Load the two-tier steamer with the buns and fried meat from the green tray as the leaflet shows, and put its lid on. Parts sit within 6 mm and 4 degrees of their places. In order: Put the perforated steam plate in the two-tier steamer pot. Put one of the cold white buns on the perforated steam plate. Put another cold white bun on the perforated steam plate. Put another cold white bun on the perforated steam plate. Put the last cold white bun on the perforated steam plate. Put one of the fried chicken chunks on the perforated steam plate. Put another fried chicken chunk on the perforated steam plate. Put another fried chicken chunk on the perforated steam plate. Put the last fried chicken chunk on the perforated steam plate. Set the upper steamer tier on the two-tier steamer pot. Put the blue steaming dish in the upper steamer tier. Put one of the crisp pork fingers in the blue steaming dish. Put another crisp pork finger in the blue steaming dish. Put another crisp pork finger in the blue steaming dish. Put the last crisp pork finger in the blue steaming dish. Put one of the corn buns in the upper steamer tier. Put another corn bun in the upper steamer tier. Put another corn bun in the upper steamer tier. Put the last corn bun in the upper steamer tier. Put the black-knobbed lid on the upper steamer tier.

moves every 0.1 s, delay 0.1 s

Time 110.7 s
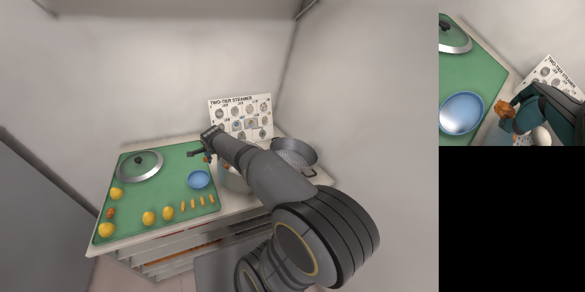C540 R488613361500600500491500600014t512521604i513557606m506537556e528550267

R525495498500523500500
R525497497500523500500
R526499496500524500500
R526500495500523499500
R526500495500523500500
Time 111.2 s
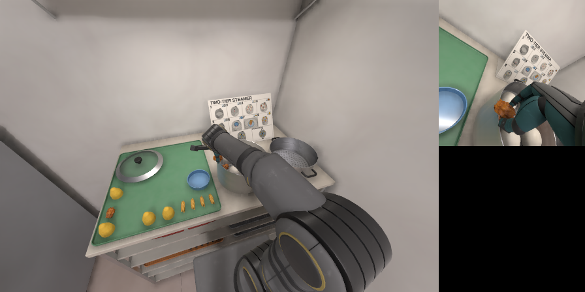C540 R499612360500600500527500596014t513521605i513557606m506537556e529550265

R526500495500523500500
R526500495500523500500
R526500495499523499500
R526500495499523499500
R526500495499523500500
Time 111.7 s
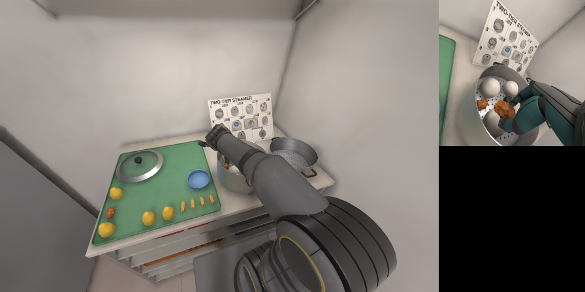C540 R511612357500600500559500580014t513521605i513557606m506537556e529550263

R526499495500523500500
R526499495500523500500
R526500495500523499500
R526501495500523499500
R525503495500523500500
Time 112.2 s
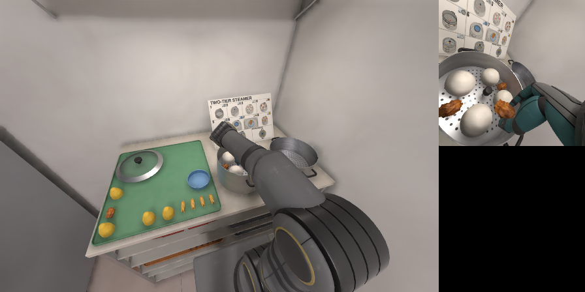C540 R523611354500600500584500554014t513521605i513557606m506537556e528550265

R524513496500522500500
R521525496500519500500
R514535497499512499500
R508537499500506500500
R503532500500502500500
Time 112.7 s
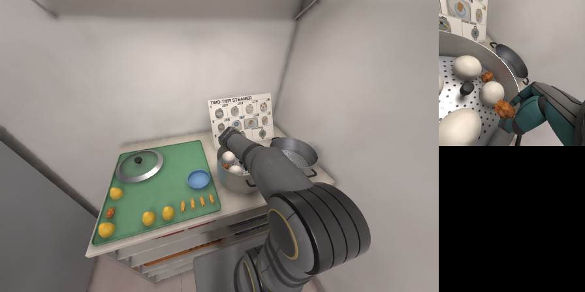C540 R532622352500600500596500528014t513521605i513557606m506537556e527550271

R501523500
R500512500
hold
hold
hold
R500507501
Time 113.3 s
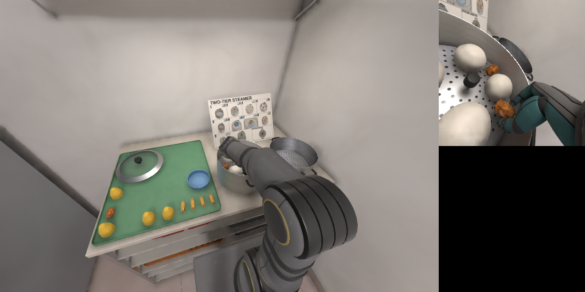C540 R532628352500600500596500528014t513521605i513557606m506537556e526550273

R499514500
R499517500
R499514500t500504499i500494498
R500509501t500501500i500498500
Rt500499500i500501500
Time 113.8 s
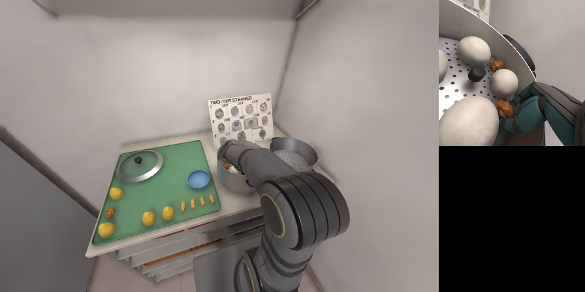C540 R532634352500600500596500528014t513520605i512557606m506537556e525551275

Rt500499500i500502500
Rt500498500i500502500
Rt500498500i500503500
Rt500496500i500505500m500500501
Rt500497500i500503500m500500504
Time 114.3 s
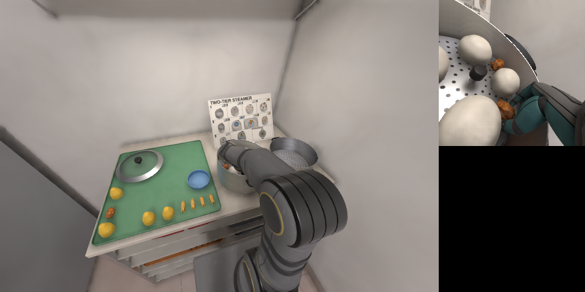C540 R532635352500600500596500528018t513518605i512560606m506537556e525551276

Rt500499500m500500505
Rm500500505
hold
hold
R500490500
R500478500
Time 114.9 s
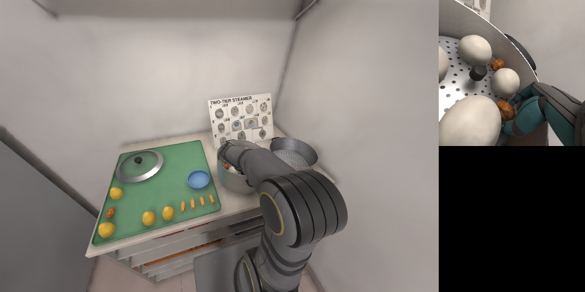C540 R532634352500600500596500528021t512516605i512563606m506537562e525551276

R500462500500499500500m500500501
R497453500500498500500
R487453497500492500500
R475461495499486500500
R466476493499480500500
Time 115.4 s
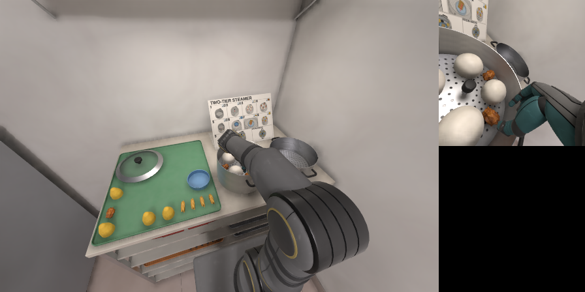C540 R530619352500600500595500531021t513516605i512563606m506537562e527550269

R463489492499478500500
R461498492500477500500
R461500492500477500500
R460501492500477500500
R461500492500477501500
